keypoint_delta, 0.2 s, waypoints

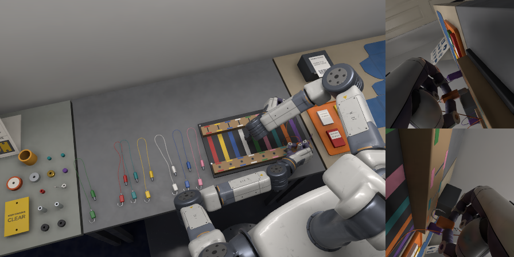R 394 1067 629, 91 39 17, -21 5 98, 4, tips 18 32 106, 18 59 108, 7 44 66, -10 42 59, -22 41 54. L 422 1067 479, 10 34 93, -99 2 10, 2, tips 18 -35 105, 18 -58 107, 7 -45 63, -11 -43 56, -22 -42 50. Base. Camera 1936, 0 89 45, 100 0 0

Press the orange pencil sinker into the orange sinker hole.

R500503500499500504501500496t500501499i501496498m500500500r500500500l501500499 L500508500504500500496500500t500495498i501506497m500501501r500500500l500500500 B500500500
